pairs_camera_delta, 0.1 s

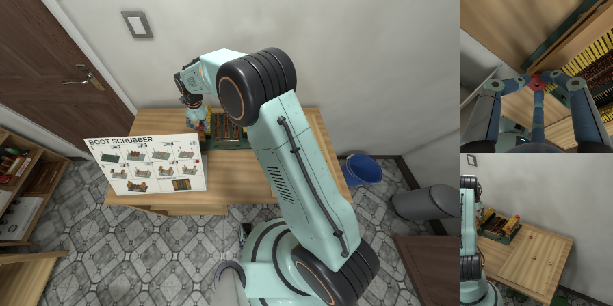R -141 -125 743, 0 47 88, 95 -27 15, 24, tips 0 -19 146, 20 6 146, -14 14 146. Base. Head 0 62. Camera 741, 0 -47 -88

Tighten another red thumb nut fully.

position x=-1 y=-1 z=+0 rotation rx=+0.0 ry=+12.7 rz=+24.0 grip=-15 thumb thumb_x=+0 thumb_y=+12 thumb_z=-6 index index_x=-20 index_y=+1 index_z=-8 middle middle_x=+10 middle_y=-19 middle_z=-9 | base forward=+0 left=+0 turn_left=+0.0
